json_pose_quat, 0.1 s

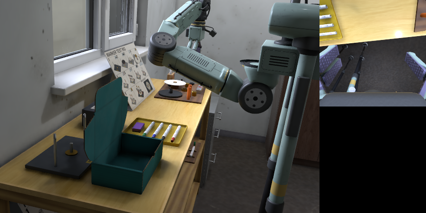R 526 -309 268, 0 0 -100, 0 -100 0, 120. Base. Camera 173 1104 521, 32 -89 -32, -93 -36 7
{"arm": {"position": [0.526, -0.309, 0.268], "rotation": [0.000, 1.000, 0.000, 0.000], "gripper": 0.120}, "base": [0.000, 0.000, 0.000]}

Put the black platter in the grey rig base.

{"base": [0.014, -0.032, 0.026]}
